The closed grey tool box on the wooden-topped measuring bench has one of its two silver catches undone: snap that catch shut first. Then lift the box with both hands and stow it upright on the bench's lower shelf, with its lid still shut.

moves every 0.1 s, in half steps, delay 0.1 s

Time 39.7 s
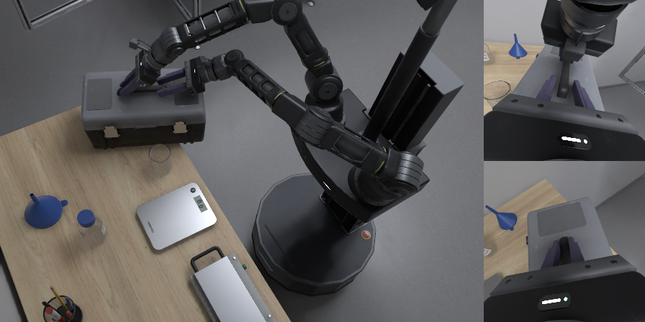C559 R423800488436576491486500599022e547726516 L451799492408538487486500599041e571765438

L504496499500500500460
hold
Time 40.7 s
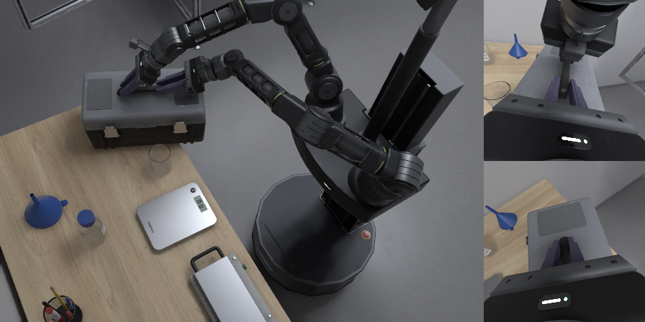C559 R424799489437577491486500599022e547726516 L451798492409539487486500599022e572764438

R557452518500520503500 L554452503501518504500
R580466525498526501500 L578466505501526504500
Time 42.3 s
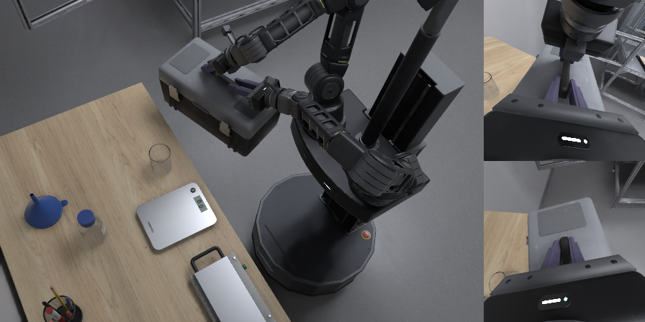C559 R492791512450577540562500578022e596716526 L514791494428538558562499578022e597734383

hold
hold
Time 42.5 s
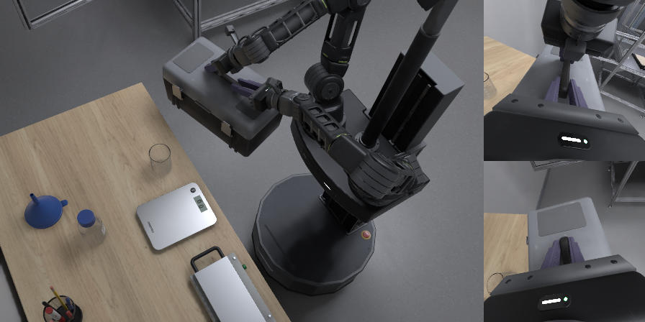C559 R494791513451577541564499577022e597716526 L515791494429538559564499577022e598735382

hold
hold
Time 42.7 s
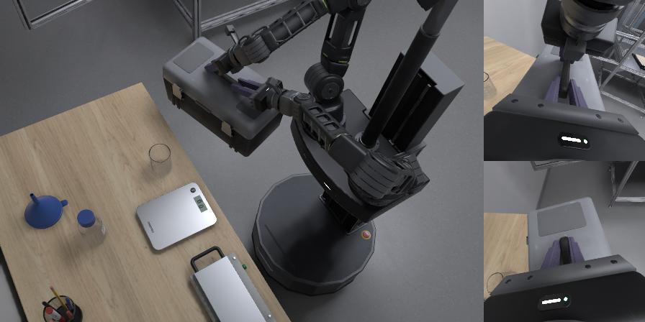C559 R494792513451577541564499577022e597716526 L515791494429538559564500577022e598735382

R505492496 L502496499
R505498496e502510499 L500502500e500510500
R505506496e502518499 L500508500500500500500e501516502
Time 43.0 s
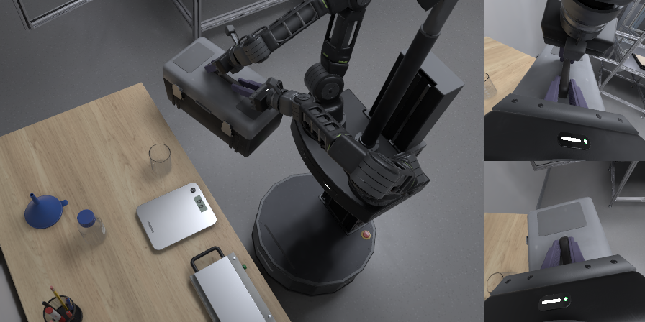C559 R494792513451577541564499577022e597717526 L516791494429538559564500577022e597736382

R504510495e501524502 L500514500e502520503
R504516495500500503500e501530502 L500520500e500526503
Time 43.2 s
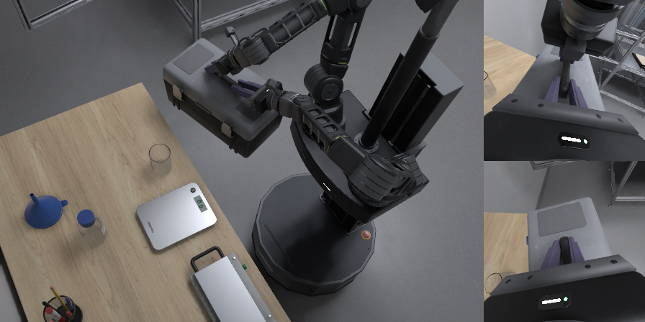C559 R494794513452577542564499577022e597718526 L516793494429538559564499577022e598737382

R504524495e504536502 L501528502e500534503
R505528496e503540500 L501532502e500538503
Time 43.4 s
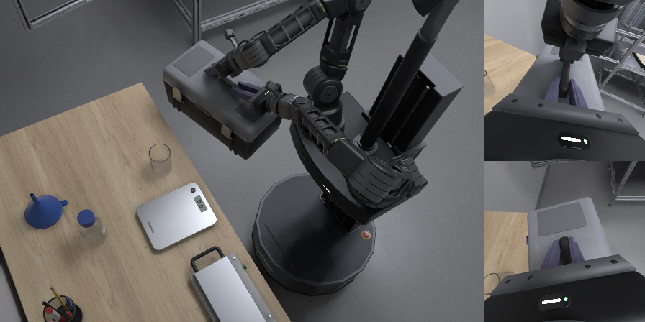C559 R494797513451577542564499577022e597721526 L515796494429538559564499577022e598740382

R504534495e502540499 L501538502e497542502
R504540495e499540498 L500542500e493546500
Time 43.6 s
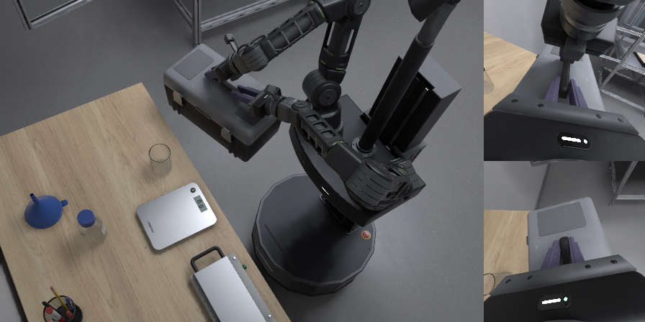C559 R494802513451577541564499577022e597728526 L516802494429538559564499577022e597747382

R504536495e500540500 L500540500e496544501
R505532496e501540502 L501536502e498540501
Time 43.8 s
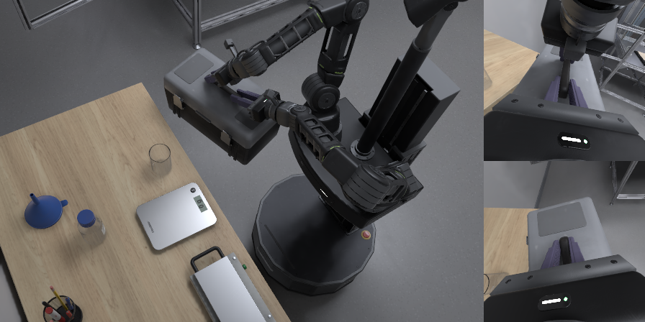C559 R494808513451577541564499577022e597732526 L515807494429538559564500577022e597752382

R505528496e503540500 L501532502e500538503
R505528496e503540500 L501532502e500538503
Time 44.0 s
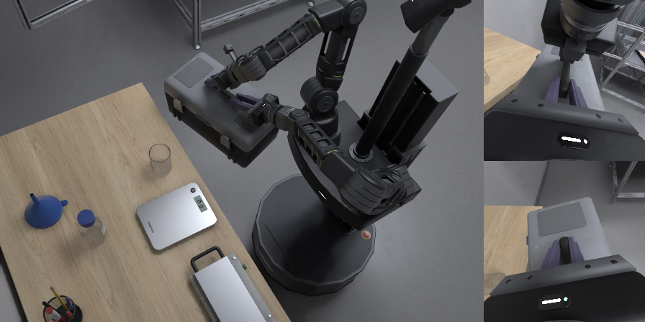C559 R494813513451577542564499577022e597737526 L516812494429538559564500577022e596757381

R502528496e503540500 L500532500e500538503
R504526495e503540500 L500530500e502536503
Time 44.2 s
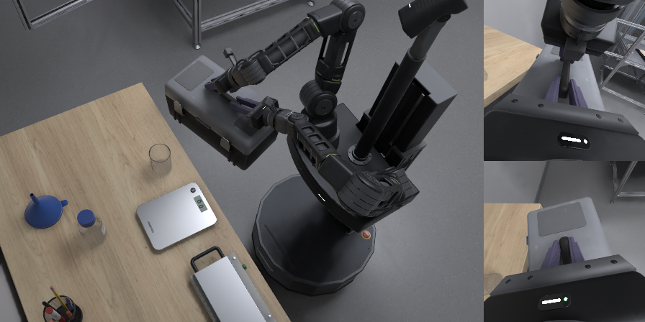C559 R494817513451577542564499577022e597741526 L516816494429538559564499577022e596761381

R504528495e503540500 L501530502e501538502
R504526495e503540500 L501530502e501538502
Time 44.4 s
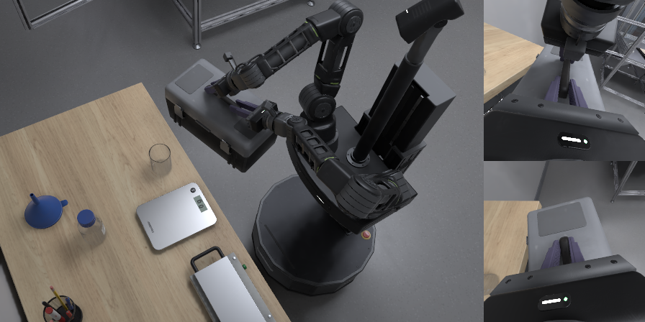C559 R494821513451577542564499577022e597746526 L515821494429538559564499577022e596765381

R503530498e503540500 L501534502e500540503
R503528498e501540502 L501532502e500538503
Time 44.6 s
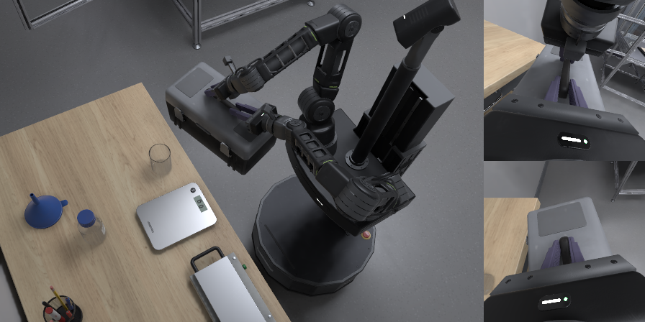C559 R494826513451577541564499577022e597750526 L516825494429538559564499577022e596770382

R502528496e501540502 L501530502e501538502
R504526495e503540500 L500530500e502536503
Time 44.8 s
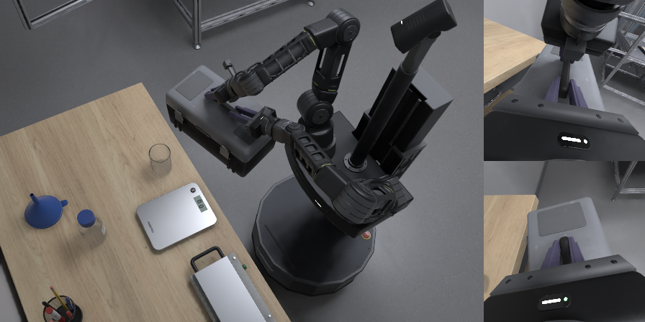C559 R494830513451577542564499577022e597754526 L516830494429538559564499577022e596774382

R504530495e503540500 L500534500e500540503
R504530495e503540500 L501534502e498540501
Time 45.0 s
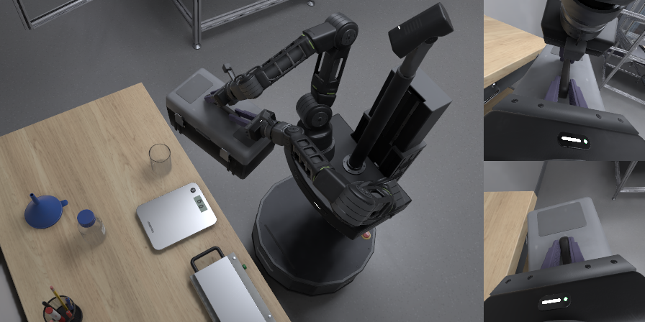C559 R494835513451577542564499577022e597759526 L516834494429538559564500577022e596779381

R502530496e503540500 L501532502e500538503
R503528498e503540500 L501530502e502538503
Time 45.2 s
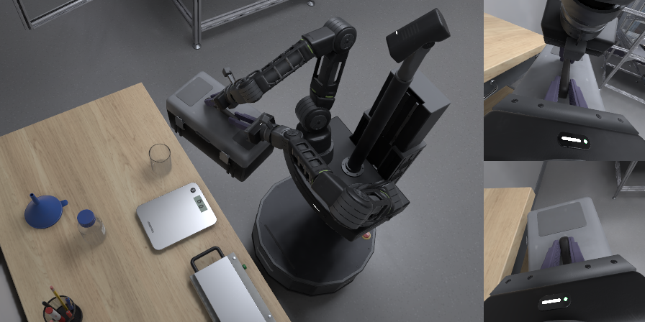C559 R494839512451577541564499577022e597763526 L516839494429538559564499577022e596783382

R503526498e503542500 L501530502e501538502
R502526496e503542500 L500530500e501538502
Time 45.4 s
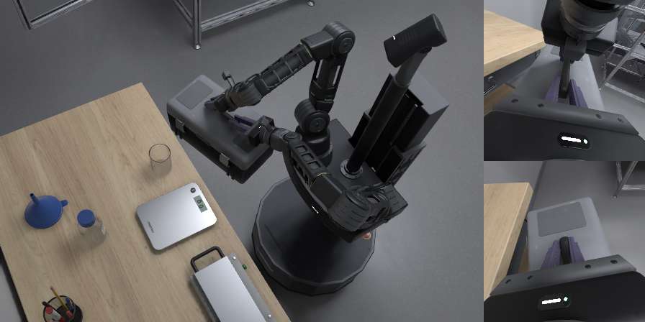C559 R494844513451577541564499577022e597768526 L516843494429538559564499577022e596788382

R502530496e501540502 L500534500e500540503
R504530495e501540502 L501534502e500540503
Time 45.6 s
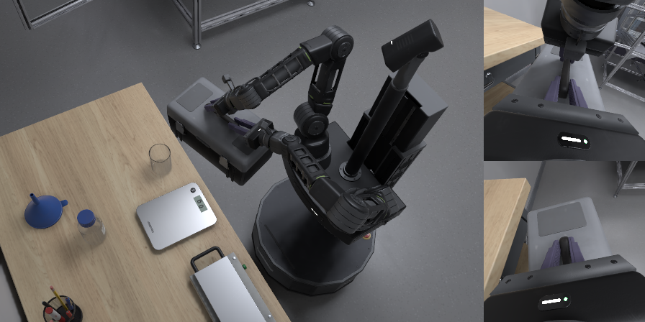C559 R494848513451577541564499577022e597772526 L515847494429538559564499577022e596792382

R505528496e503540500 L501532502e501538502
R504526495e503540500 L500530500e502536503
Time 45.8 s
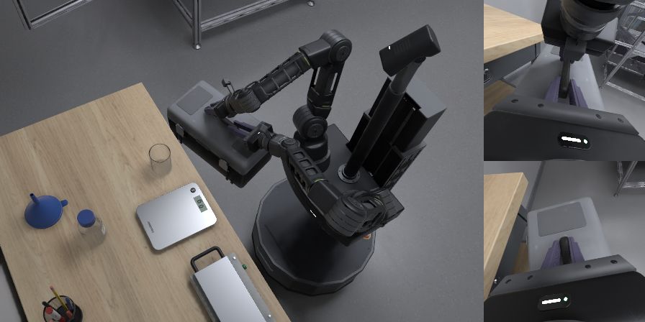C559 R494853513451577542564499577022e597777526 L516852494429538559564499577022e596797382

R502528496e502540499 L500532500e500538503
R502528496e503540500 L500532500e500538503
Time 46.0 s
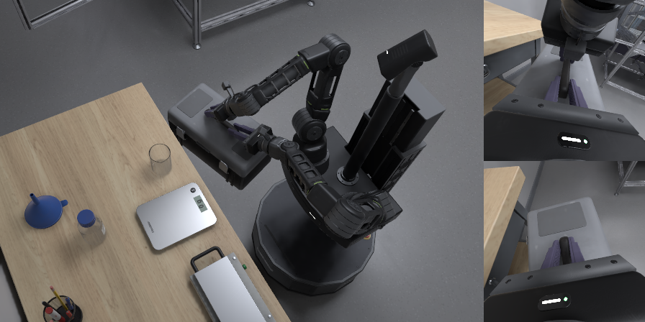C559 R494857513451577542564499577022e597781526 L516856494429538559564499577022e597801382

R503530498e501540502 L501532502e500540503
R503528498e503540500 L501530502e502538503
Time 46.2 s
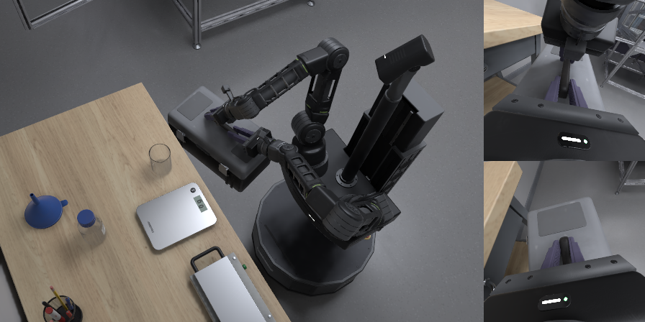C559 R494861513451577541564499577022e597785526 L516860494429538559564499577022e596805382

R502528496e503540500 L500530500e502538503
R502530496e501540502 L500534500e498540501
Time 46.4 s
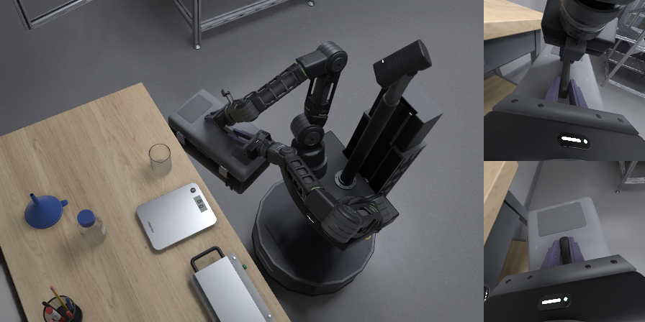C559 R494866513452577541564499577022e597790526 L516865494429538559564499577022e597809382

R502530496e501540502 L500534500e498540501
R503528498e503540500 L501530502e501538502
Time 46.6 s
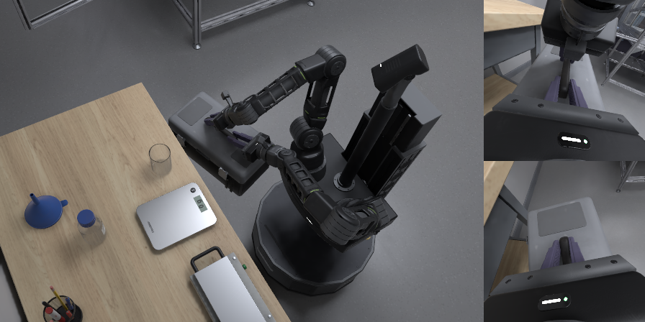C559 R494869512451577541564500577022e597792526 L516868494429538559564500577022e596812382

R502526496e503540500 L501530502e502536503
R502528496e503540500 L501530502e500538503
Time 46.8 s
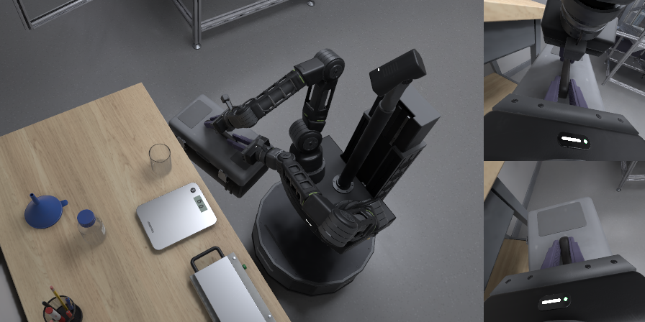C559 R494875513451577541564499577022e597799526 L516874494429538559564499577022e597818382

R502528496e503540500 L500532500e500540503
R503530498e503540500 L501532502e500538503
